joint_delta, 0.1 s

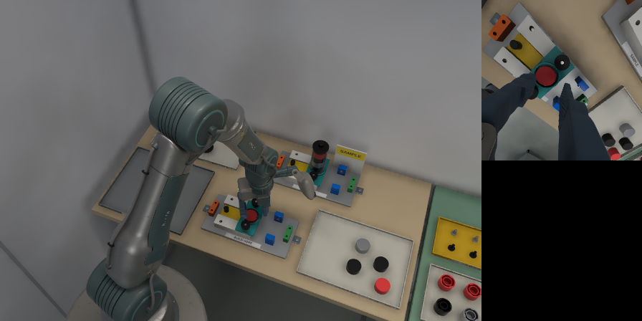R joints 7 29 125 -5 23 137, 471 -64 91, 4 -4 -100, 65 -76 6, 45. Torso joints 249. Base. Camera -148 -421 1261, 50 35 -79, 55 -84 -2

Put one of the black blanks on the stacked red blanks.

R563501465516541422505 B500500500
